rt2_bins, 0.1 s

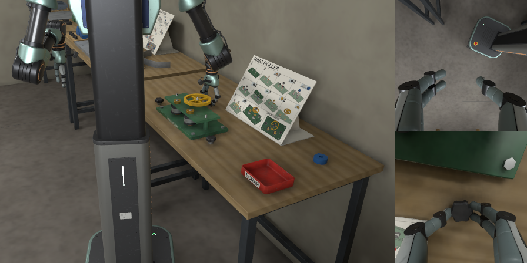R 376 -420 890, 0 0 -100, 82 57 0, 30, tips 0 -24 145, 12 23 146, -12 23 146. L 284 271 1041, 0 0 -100, -95 -33 0, 55, tips 0 37 145, 12 -35 147, -12 -36 147. Base. Camera -1534 -87 1687, 89 -13 -45, -13 -99 3

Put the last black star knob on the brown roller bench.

0 128 128 128 128 128 128 187 128 127 128 128 131 128 128 131 128 128 128 128 128 128 128 141 128 128 128 128 128 128 128 128 128 128 128 128
